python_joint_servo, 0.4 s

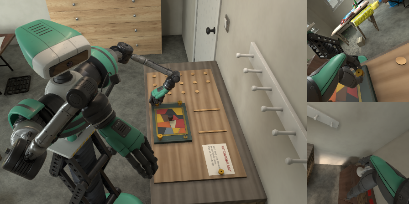R joints 120 43 -66 65 -103 106 -160, 508 -305 691, 0 0 -100, 100 0 0, 96, tips 15 -12 123, 21 106 124, 4 106 125, -13 107 122, -28 104 102. L joints -39 66 16 81 88 -101 -159, 137 541 60, -4 -3 -100, 77 63 -5, 20, tips 15 -29 124, 24 -64 125, 6 -64 125, -10 -43 56, -22 -42 51. Torso joints 442. Base. Camera 797 -716 1319, -36 66 -66, 89 45 -4
right.servo_j([2.100, 0.745, -1.147, 1.137, -1.803, 1.845, -2.801])
right.gripper.move(0.096)
right.move_thumb(0.015, -0.012, 0.123)
right.move_index(0.021, 0.106, 0.124)
right.move_middle(0.004, 0.106, 0.125)
right.move_ring(-0.013, 0.107, 0.122)
right.move_little(-0.028, 0.104, 0.102)
left.servo_j([-0.672, 1.155, 0.282, 1.416, 1.541, -1.756, -2.779])
left.gripper.move(0.020)
left.move_thumb(0.015, -0.029, 0.124)
left.move_index(0.024, -0.064, 0.125)
left.move_middle(0.006, -0.064, 0.125)
left.move_ring(-0.010, -0.043, 0.056)
left.move_little(-0.022, -0.042, 0.051)
torso.move(0.442)
base.move(0.000, 0.000, 0.000)

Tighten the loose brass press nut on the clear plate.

right.servo_j([2.103, 0.743, -1.147, 1.135, -1.803, 1.846, -2.801])
left.servo_j([-0.721, 1.267, 0.198, 1.519, 1.467, -1.709, -2.966])
left.gripper.move(0.005)
left.move_thumb(0.015, -0.040, 0.121)
left.move_index(0.023, -0.056, 0.123)
left.move_middle(0.006, -0.058, 0.123)
left.move_ring(-0.011, -0.043, 0.056)
left.move_little(-0.021, -0.042, 0.051)
